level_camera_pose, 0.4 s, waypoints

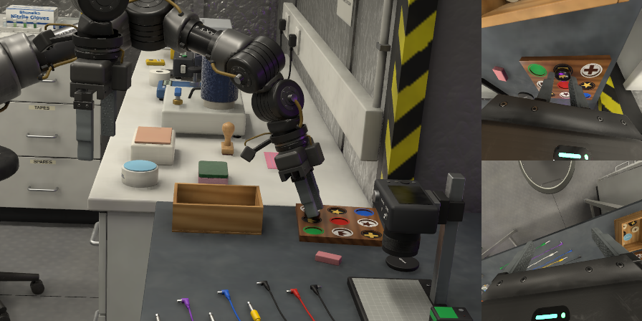R -186 346 1104, 0 100 0, 10 0 99, 110. L 167 540 1379, 38 91 -13, 32 0 95, 29. Camera 576, 2 31 95, 100 -6 0
R454586526500600500510500599110 L542635595538591487532500595029

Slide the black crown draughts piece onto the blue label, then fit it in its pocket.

L542637595538591487532500595024
